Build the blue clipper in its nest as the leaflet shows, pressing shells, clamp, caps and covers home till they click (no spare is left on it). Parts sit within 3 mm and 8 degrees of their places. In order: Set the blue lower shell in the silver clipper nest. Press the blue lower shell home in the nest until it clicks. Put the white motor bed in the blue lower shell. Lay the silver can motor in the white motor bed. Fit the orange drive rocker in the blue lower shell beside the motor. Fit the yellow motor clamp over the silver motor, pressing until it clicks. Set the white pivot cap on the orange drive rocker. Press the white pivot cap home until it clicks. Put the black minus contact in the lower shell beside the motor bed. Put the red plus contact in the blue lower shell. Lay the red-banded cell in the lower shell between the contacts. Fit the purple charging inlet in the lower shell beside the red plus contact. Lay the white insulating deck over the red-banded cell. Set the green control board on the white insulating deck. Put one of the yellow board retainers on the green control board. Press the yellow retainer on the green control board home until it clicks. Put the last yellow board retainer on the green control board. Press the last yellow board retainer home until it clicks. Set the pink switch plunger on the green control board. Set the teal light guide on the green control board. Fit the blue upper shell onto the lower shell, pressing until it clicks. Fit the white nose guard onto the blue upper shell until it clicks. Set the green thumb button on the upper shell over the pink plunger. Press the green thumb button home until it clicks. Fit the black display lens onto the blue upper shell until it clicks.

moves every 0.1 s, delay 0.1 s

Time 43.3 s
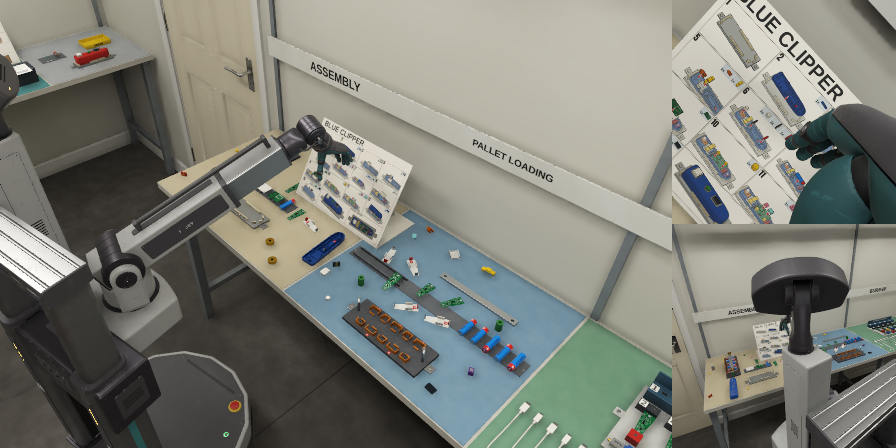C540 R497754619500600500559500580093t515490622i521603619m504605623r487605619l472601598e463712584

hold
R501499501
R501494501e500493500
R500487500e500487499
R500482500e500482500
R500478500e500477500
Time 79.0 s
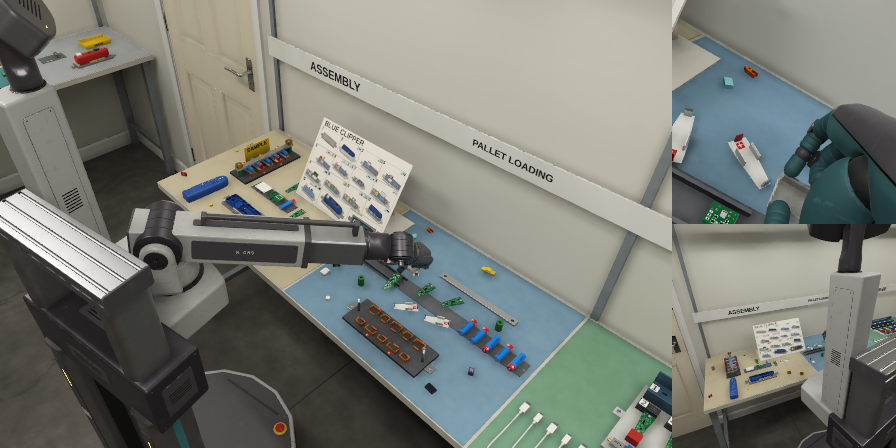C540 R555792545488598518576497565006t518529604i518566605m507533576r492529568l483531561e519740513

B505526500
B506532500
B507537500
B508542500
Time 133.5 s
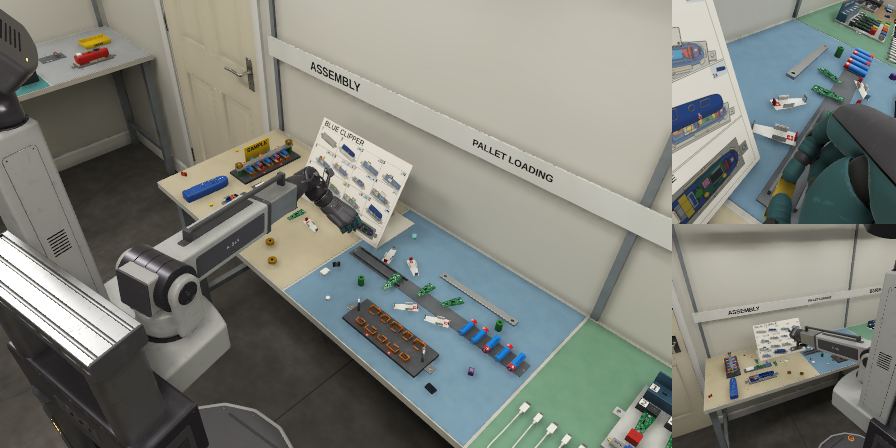C540 R508790592521594527578500438000t518534604i519560604m507535582r492530574l482531566e457740574

B487551499
B488546500
B490539500
B492531500
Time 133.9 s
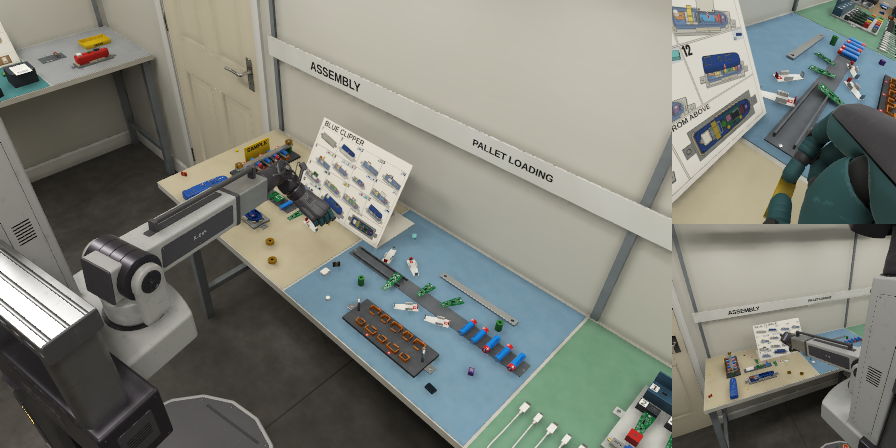C540 R487790600521594527578500438000t518534604i519560604m507535582r492530574l482531566e438740581

B494522500
B496513500
hold
hold
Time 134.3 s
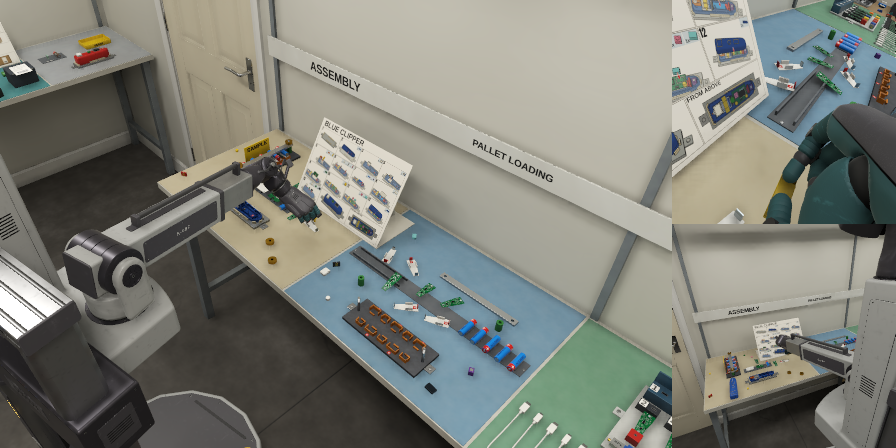C540 R479790603521594527578500438000t518534604i519560604m507535582r492530574l482531566e432740583

hold
hold
hold
hold
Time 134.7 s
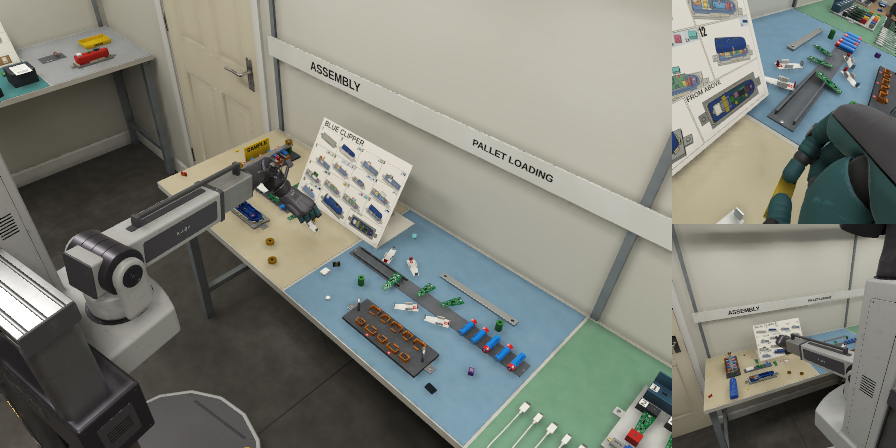C540 R480790603521594527578500438000t518534604i519560604m507535582r492530574l482531566e432740584

hold
R496499503500497500500
R489498507500492500500
R479498514500486500500
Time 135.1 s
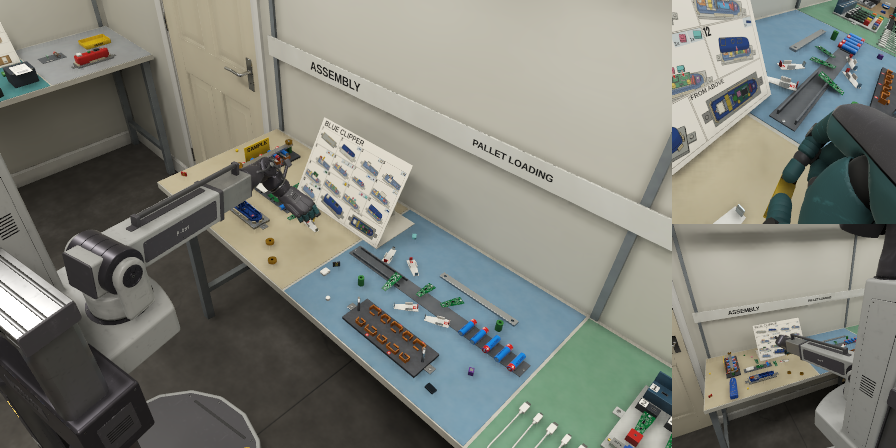C540 R477790604520594528581500442000t518534604i519560604m507535582r492530574l482531566e430740583

R470500520500480500500
R463501524501475500500
R458500527501472501500
R456500529501472501500
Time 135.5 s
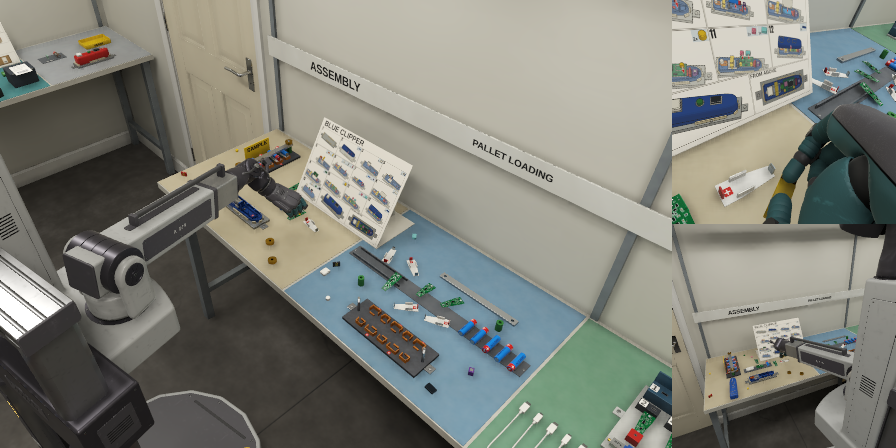C540 R462790613510594533596500472000t518534604i519560604m507535582r492530574l482531566e418739580

R456500530501471500500
R456500531501471500500
R455500530501471501500
R455502530501471501500
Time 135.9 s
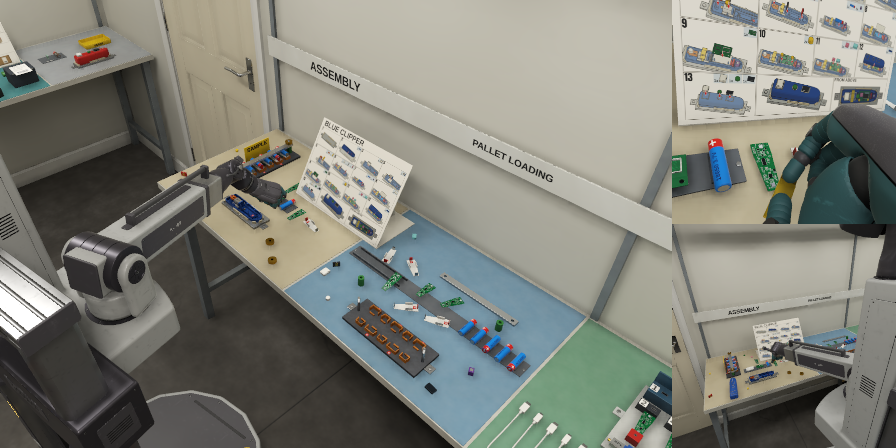C540 R441790626496594534599500513000t518534604i519560604m507535582r492530574l482531566e408740579

R455503529501471501500
R456504529501472501500
R457506527501473501500
R464508523500477501500
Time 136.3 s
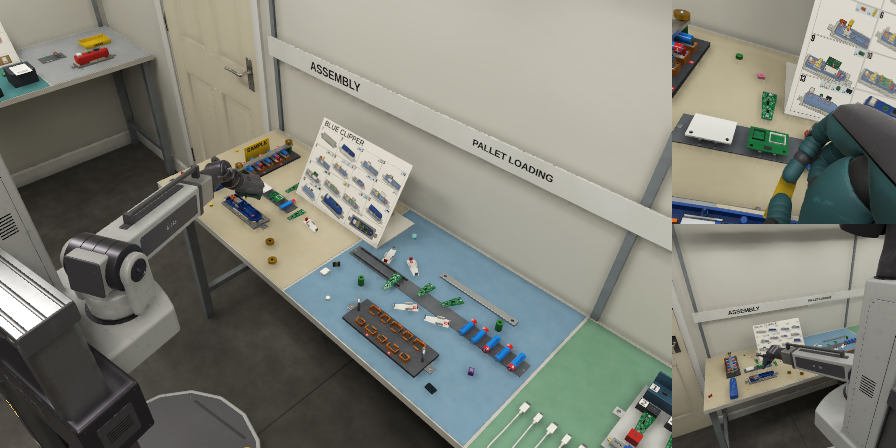C540 R424792636484594531588500547000t518534604i519560604m507535582r492530574l482531566e402741581

R473509517500481501500
R485511510501488502500
R493511505
R499507502500499501500
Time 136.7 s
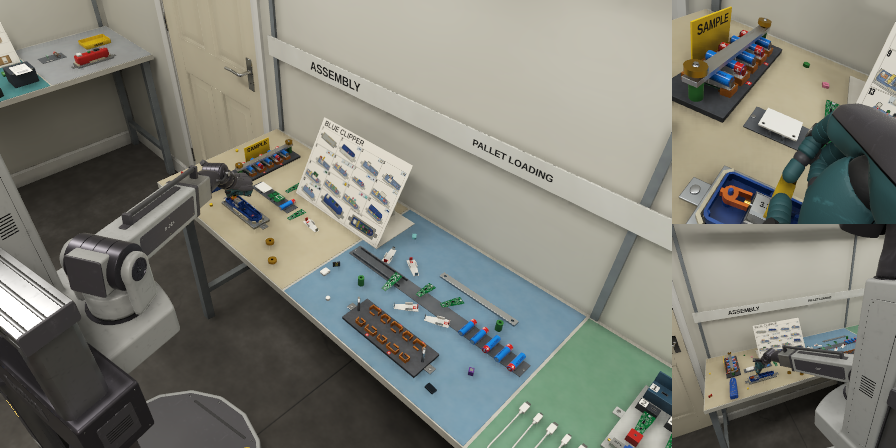C540 R413796642476593526575500566000t518534604i519560604m507535582r492530574l482531566e399745584

R501503500
hold
R501500500
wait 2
R501501500501499500500
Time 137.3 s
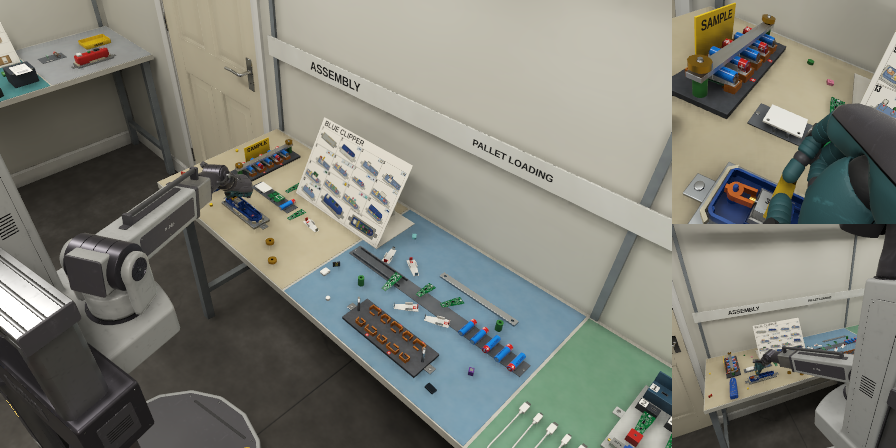C540 R413797642476594526575501566000t518534604i519560604m507535582r492530574l482531566e399745585

R501504500501497501500
R501506501501496501500
R502506501502497501500
R502504500502498501500
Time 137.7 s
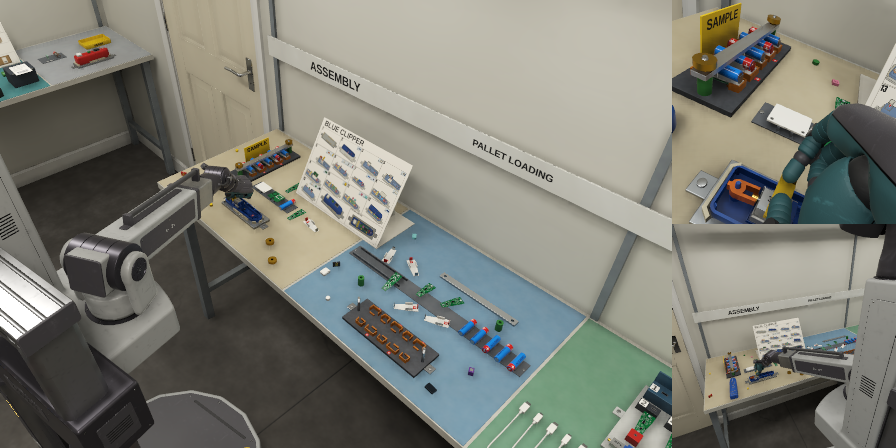C540 R413799642474593526572500569000t518534604i519560604m507535582r492530574l482531566e401748584

R502503500
R501504500
R501506500
R501506500
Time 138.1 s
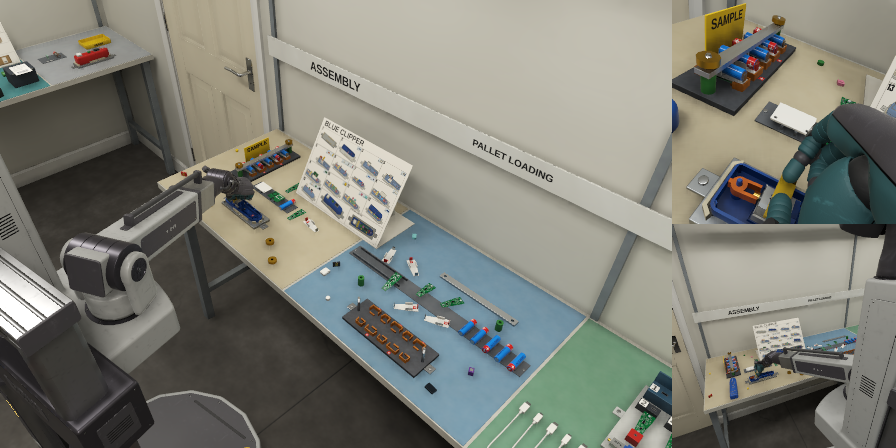C540 R413801642473592527571500570000t518534604i519560604m507535582r492530574l482531566e401749584

R501504500
hold
hold
Rt499503499i501495498
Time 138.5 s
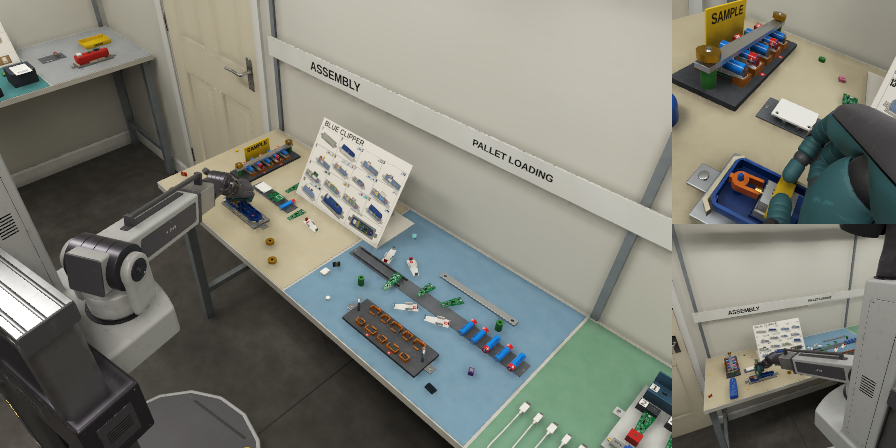C540 R413802642473592527572500570000t518534604i519560604m507535582r492530574l482531566e401750584

Rt500509495i502490494m500499498r500500498l501500499
R501501500t501516491i504484489m500499496r500499496l501500497
R501503500t502519487i504481486m500499496r500499496l501500496
R501505500t502520487m500499496r500499496l501500496
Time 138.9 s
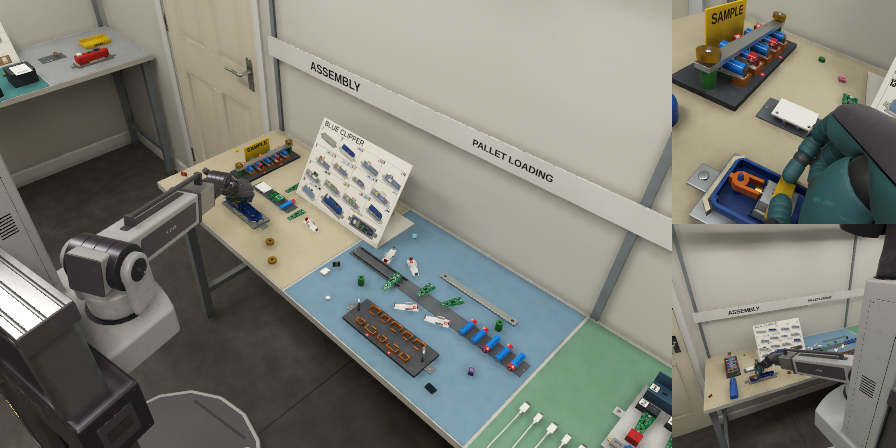C540 R413802642473592527572500570000t518534605i519560604m507534579r492530572l483531564e401750584

R501508500m500499496r500499496l501500496
R501510500m500499496r500499496l501500496
R501512501m500499496r500499496
R500513501m500499496r500500496
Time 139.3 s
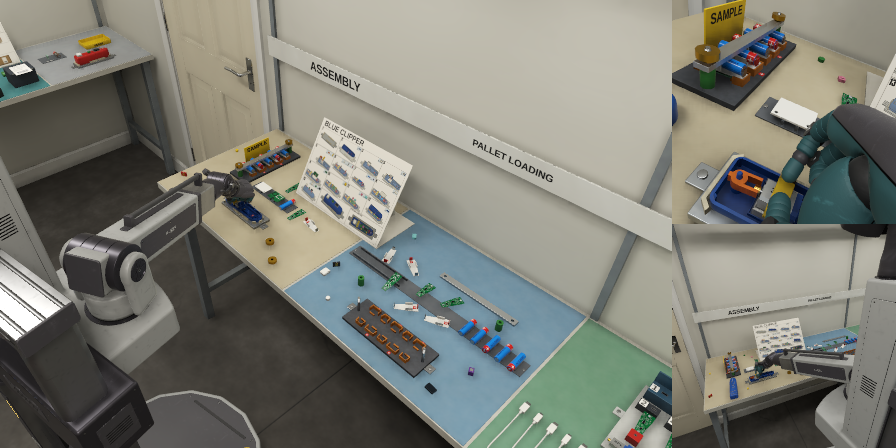C540 R413802642473592528572499570000t519534604i520560604m507533575r492529568l483531559e401751584

R500515501
R500517501m500500497l500500499
R501501501500500500500
R501500501499500501500
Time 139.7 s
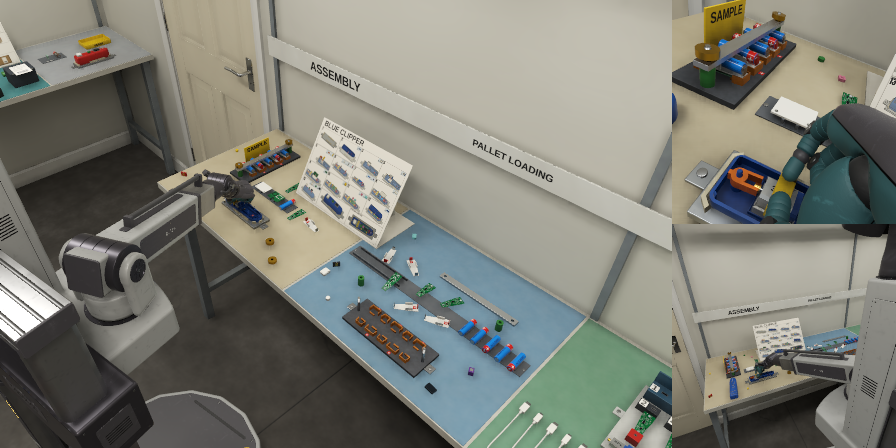C540 R413803642474592528572499570000t519534603i520561602m507532570r492529565l483531557e401751584

hold
hold
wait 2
R501500500
hold
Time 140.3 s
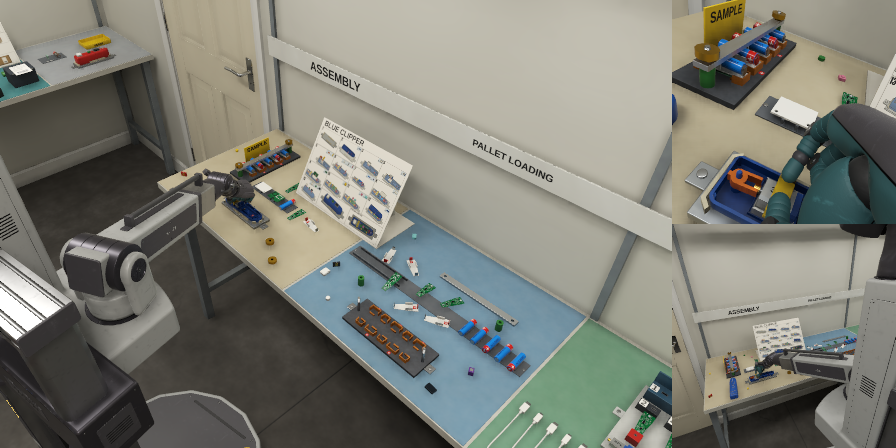C540 R413802642473592528572500570000t519534605i519560604m507532570r492529564l483531557e402751583

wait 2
Ri503482487r500500498
Rt500510495i501490495r500500499
Rt500499500i500501500r500500501
Rr500500501
hold
Rt500498500i500502500
Rt500498500i500502501
Rt500495500i499506501m500500502r500500501l500500502
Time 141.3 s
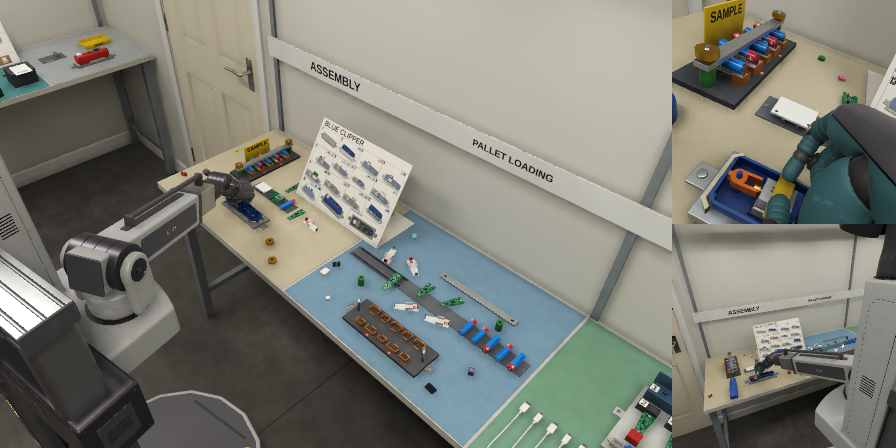C540 R413803642473592528572500570000t519532605i519562604m507532570r492528565l483531557e402751583

Rm500501508r500500503l500500506
Rt499497499m500502509r499502509l500499507
Ri499501500m500502509l500500506
Rm500503509r499501505l500500506
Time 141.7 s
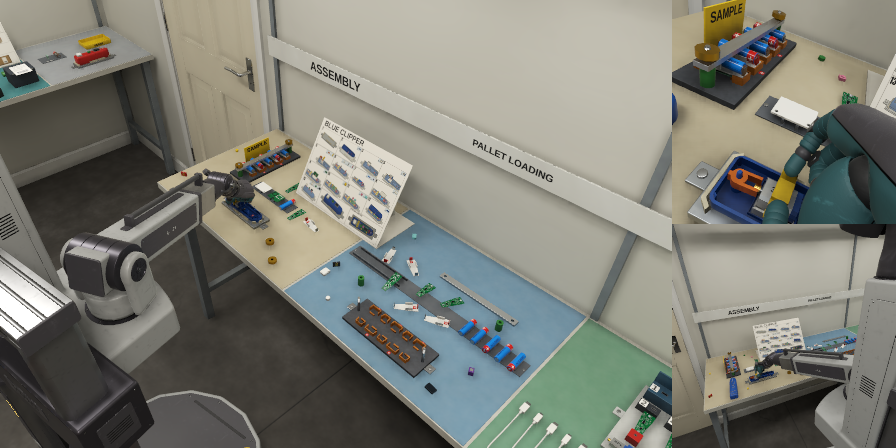C540 R413803642473592528572500570007t518528604i518567605m507534579r492530572l483530563e402751583

Rm499502508r500501503
Rm499501505r500501503l500500504
Rm500501503r500501503l500501502
Rm500501501l500501502
Rl500501502
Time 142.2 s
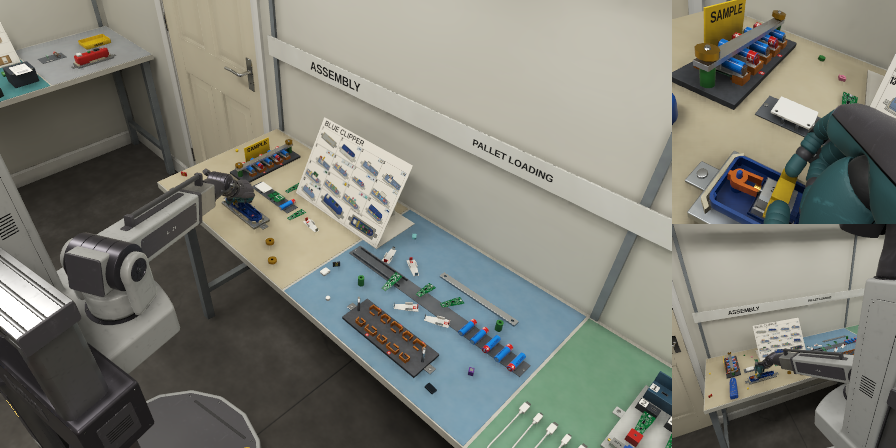C540 R413803642473592528572500570008t518528604i518567605m506536586r492531578l482531569e402751583

Rl500501503
R502500500l500501502
R502500500499500500500
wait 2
R501494500
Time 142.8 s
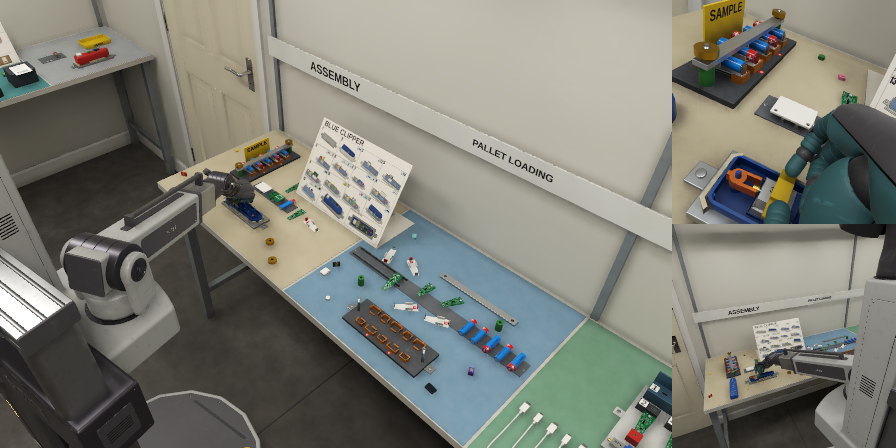C540 R413803642473592527572501570008t518528604i518567605m506536586r492531578l482532570e402750584

R503488498500502500500t500503499i500497499m500500499r500500499
R511486489500508500500t500501500i500499500m500500501r499500500
R520487479499515499500t500503499i500497499m500500499r500500499
R529489469499522499500t500500501i500501501m500500501r499500500
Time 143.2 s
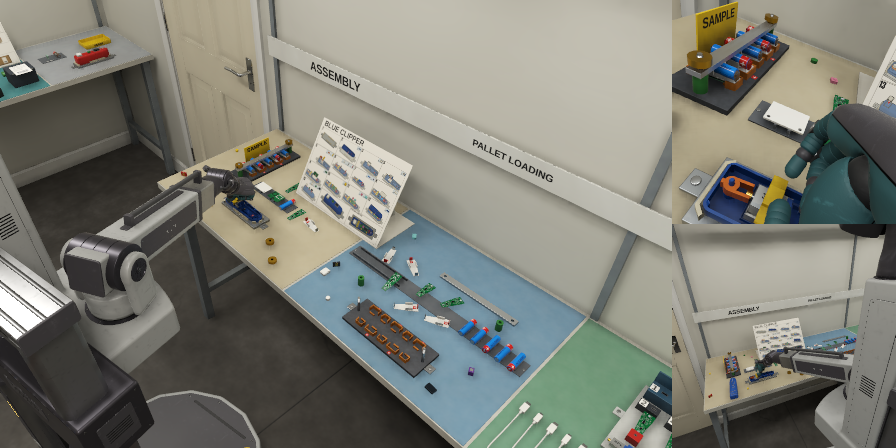C540 R416798639475593529577501564006t518530603i518565605m506536586r491531578l482532570e402746580

R535492462499526499500r500500499
R538495458498529499500r500500499
R539497457497530499500r501500500
R539499457497531499500
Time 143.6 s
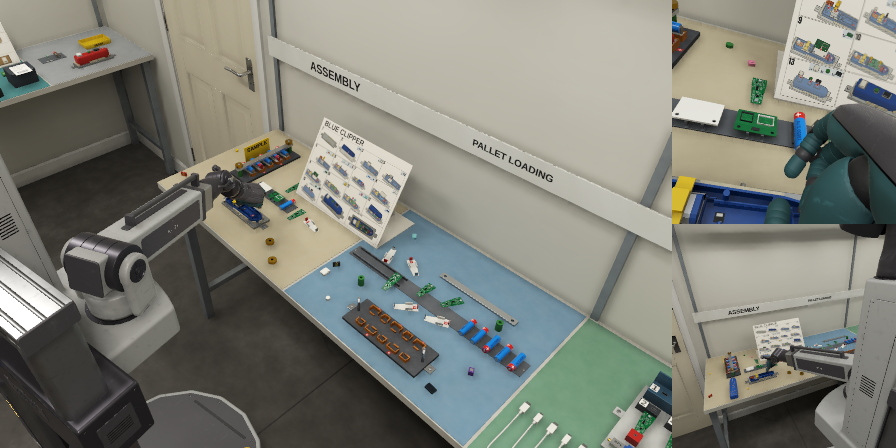C540 R431795623488593534595501531006t518530604i518566605m506536587r491531578l482532570e403743571

R540500457497531499500
R539500457497531500500
R538500456497530500500r499500500
R537501455497530500500
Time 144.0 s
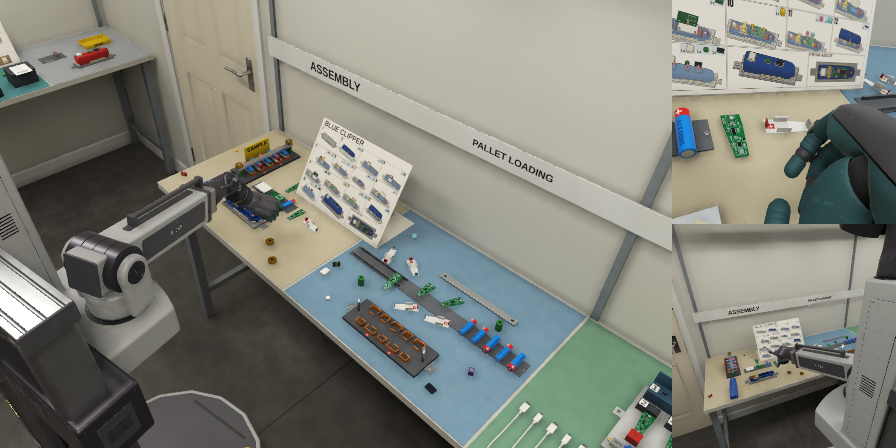C540 R448794606503594533599501487006t518530604i518566606m506536587r492531578l482532570e409742567

R536501453496530500500
R534500451496529501500
R531500449496529502500
R528501447496527502500
